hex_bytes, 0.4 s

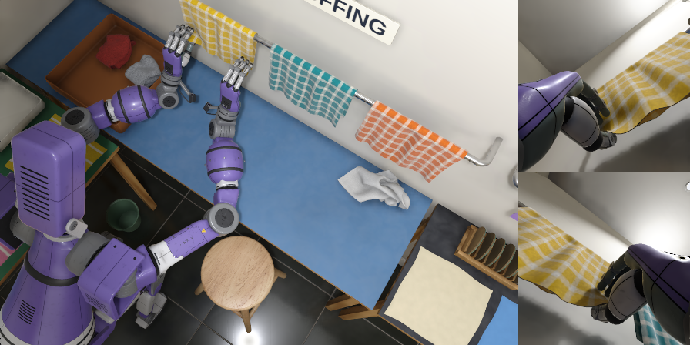R -33 1026 728, 53 -34 78, -20 -94 -28, 23, tips 15 25 125, 21 65 126, 4 61 126, -12 65 122. L -193 1034 839, 53 -34 77, 19 94 28, 24, tips 15 -26 125, 21 -67 126, 4 -61 126, -13 -64 122. Base. Camera 2126, 1 93 35, 100 -1 0

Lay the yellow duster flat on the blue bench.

7FE7B7800800800800EEC80284A8018007958028007A48028007A17FB800852802800800800EBF7FB7B880180086B80180085580180085F801800800800
